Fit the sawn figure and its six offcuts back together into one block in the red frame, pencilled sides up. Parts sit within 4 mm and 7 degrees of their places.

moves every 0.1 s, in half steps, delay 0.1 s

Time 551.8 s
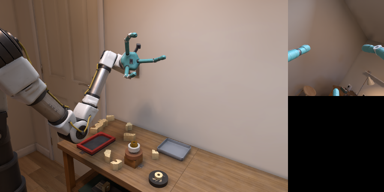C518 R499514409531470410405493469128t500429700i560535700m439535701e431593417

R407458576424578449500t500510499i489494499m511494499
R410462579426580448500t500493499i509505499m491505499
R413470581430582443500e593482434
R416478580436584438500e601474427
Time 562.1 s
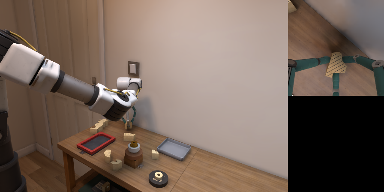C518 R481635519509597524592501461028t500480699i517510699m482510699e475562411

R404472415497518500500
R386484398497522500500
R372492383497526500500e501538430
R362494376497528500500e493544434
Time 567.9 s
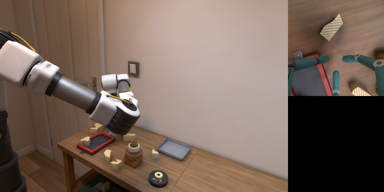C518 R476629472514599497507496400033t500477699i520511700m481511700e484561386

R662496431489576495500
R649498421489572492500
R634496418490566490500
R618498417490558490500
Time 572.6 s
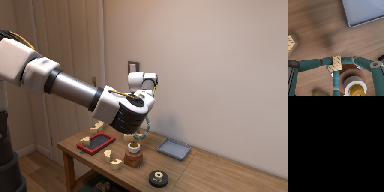C518 R498623459508599493525491404017t500485699i513508699m487508699e489554375

R376496564517354504500i493493497e496510512
R379498564517358500500
R383500562518364495500
R392498556517374493500
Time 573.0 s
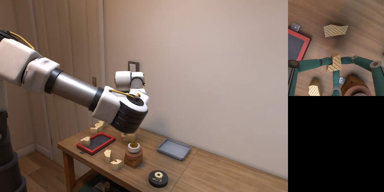C518 R479623470505600506585499447017t500485699i513508699m488508699e489555378

R400500552517384490500
R413508544515400489500
R427520537514416490500
R447534526510438493500
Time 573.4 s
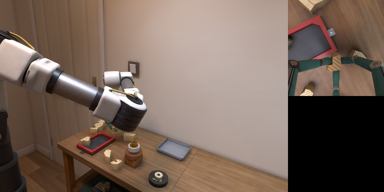C518 R462623480502598519599496512017t500485699i513508699m488508699e488556382

R463544518509458494500i492494497m506494498
R478546511505476496500
R487540505
R493526500
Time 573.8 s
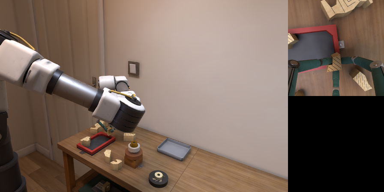C518 R457629483500597523594492533017t500485699i513508699m487507699e487558383

hold
hold
hold
hold
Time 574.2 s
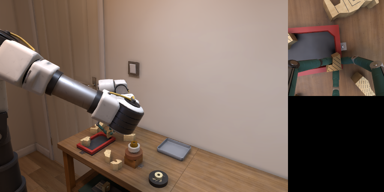C518 R456632483500597523593492535017t500485699i513508699m487507699e486559382

R499500502498500499500
R500502500
R499506502
R498510499498500499500
R497516500
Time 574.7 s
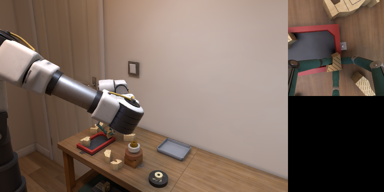C518 R457633483500597522593492535017t500485699i513508699m487507699e486559383

R498520499
R498520499
R500516500
R500512500
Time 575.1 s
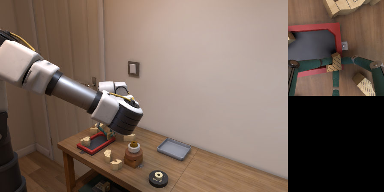C518 R457636483500598522593492535017t500485699i513508699m487507699e486560383

R500508500
R497506500
hold
R497500500
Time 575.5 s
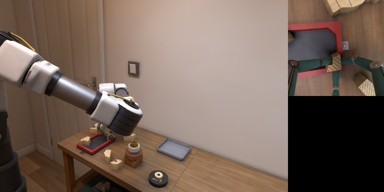C518 R457638483500598522593492535017t500484699i513508699m487507699e485561383

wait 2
Rt500504499i497497499m503498499
Rt500499500i499500500m500500501
Ri501500500m499500500
Rt500499500i502501500m499501500
Rt500498500i502501500m498501500
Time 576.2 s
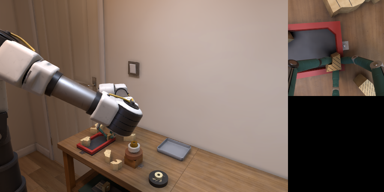C518 R457638483500598522593492535020t500483700i514508700m486508700e485561383

Rt500497500i502501500m497501500
hold
Ri502501500m499501500
Rm499501500
hold
R498492499
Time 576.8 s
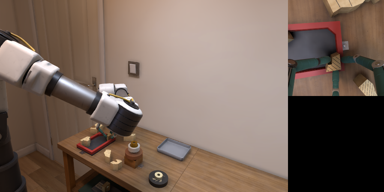C518 R457638483500598522593492535027t500479700i517510700m483509700e485561383

R498484499m500501500
R497472500
R497460505
R492456521t500495500i505503500m495503500
